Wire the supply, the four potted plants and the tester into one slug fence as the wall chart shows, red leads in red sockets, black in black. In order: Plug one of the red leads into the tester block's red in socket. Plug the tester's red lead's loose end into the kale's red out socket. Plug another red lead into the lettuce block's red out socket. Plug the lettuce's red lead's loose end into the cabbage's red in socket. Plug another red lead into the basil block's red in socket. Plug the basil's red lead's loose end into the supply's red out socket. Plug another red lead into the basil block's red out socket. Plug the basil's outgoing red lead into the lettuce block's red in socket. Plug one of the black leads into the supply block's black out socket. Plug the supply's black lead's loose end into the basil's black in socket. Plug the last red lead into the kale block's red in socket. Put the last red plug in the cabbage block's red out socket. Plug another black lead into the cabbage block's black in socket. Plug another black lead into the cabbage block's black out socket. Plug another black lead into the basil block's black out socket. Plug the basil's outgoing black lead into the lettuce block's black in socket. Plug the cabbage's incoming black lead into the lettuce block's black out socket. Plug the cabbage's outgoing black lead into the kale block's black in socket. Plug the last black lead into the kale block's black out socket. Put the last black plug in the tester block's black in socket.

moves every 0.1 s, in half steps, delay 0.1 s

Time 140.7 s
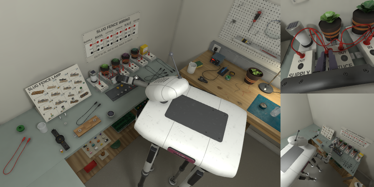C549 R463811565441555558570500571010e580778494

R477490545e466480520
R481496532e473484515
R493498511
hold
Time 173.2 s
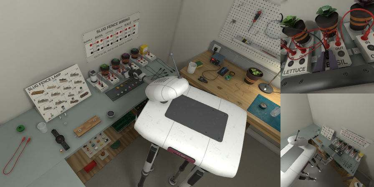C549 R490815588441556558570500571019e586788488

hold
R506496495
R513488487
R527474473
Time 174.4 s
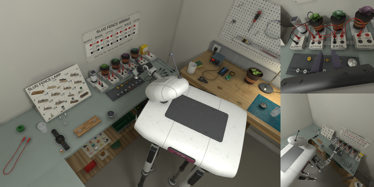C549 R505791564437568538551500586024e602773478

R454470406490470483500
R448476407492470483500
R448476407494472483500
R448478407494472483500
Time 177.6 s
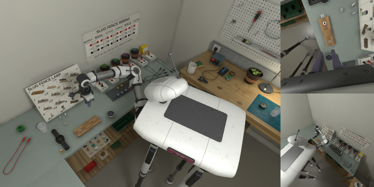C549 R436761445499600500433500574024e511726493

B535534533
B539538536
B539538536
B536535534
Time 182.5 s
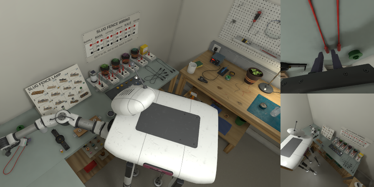C549 R332823409509584554401500517024e407758415

R500512500
R500512500
R500512500498500500476
hold
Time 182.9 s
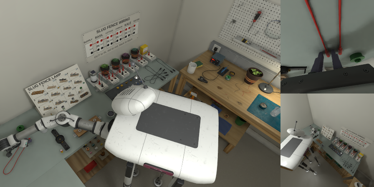C549 R332825409509584554402500518024e407760414

hold
hold
hold
hold
R500504500
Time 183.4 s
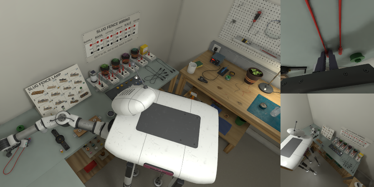C549 R332825409509584554402500518010e407760414

R498492496
R497466488
R498430482
R498410478
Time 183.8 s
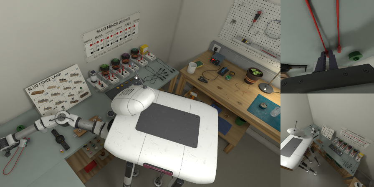C549 R332821407509584553402500518010e407758414

R495404474500502502500
R495402472495508509500
R495400472490516517500
R495400476484522524500
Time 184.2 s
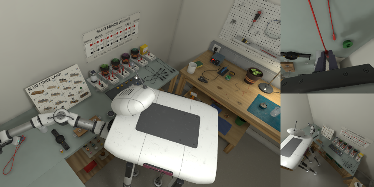C549 R331800401507586551402496521010e407749411

R495402474483524526500
R495402474483524526500
R495400474483524526500
R495400476483524528500
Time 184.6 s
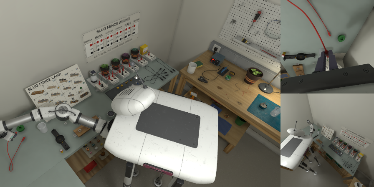C549 R330779396498592540410481539010e411738412

R493402475483524528500
R495402472483524526500
R495400474483524526500
R495400474483524528500
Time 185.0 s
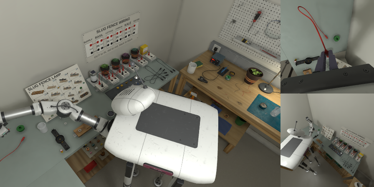C549 R329758391486594529423471557010e414728412

R495402474483524528500
R495402474483522526500
R495402474483522526500
R495400476485524526500
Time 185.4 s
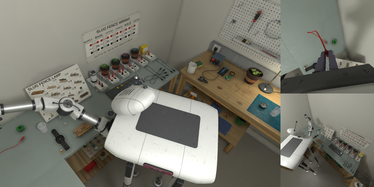C549 R328737385471593521441465573010e418720410

R497400476485524528500e509480475
R502400478483524528500e504490483
R509402487483524528500e503492492
R524404497483524528500e507490511
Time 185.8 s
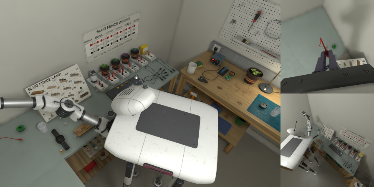C549 R328716381456588517462465586010e421715405

R539408508483524528500e514490533
R553418520483524528500e521490560
R566432533485524526500e529494581
R577448542485524526500
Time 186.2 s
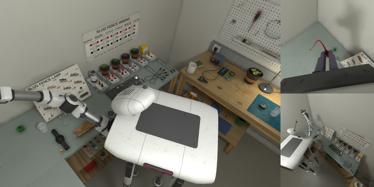C549 R337698383442580515485471594010e424712411

R582462549483524526500
R584472553483524526500
R586478555482524524500
R586480555482524524500e541520578
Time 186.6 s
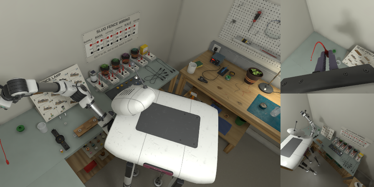C549 R354690393429568518506481598010e432713432

R584480555482524524500
R584482555484522522500
R584482555486518520500e559506562
R584482555491512513500e575494558
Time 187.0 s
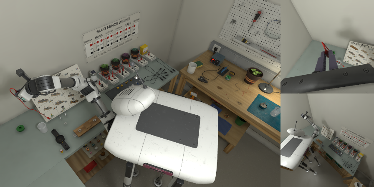C549 R372685404421557522524496597010e442717447

R584480553496506504500e590484551
R584480551e595480542
R580480550e592484536
R567484541e586486529
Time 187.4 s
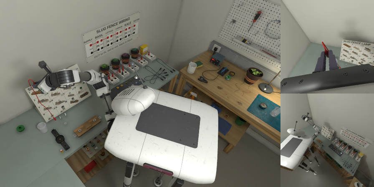C549 R390681415419554524528500596010e459714458

R545490529e562490517
R526494517
hold
hold
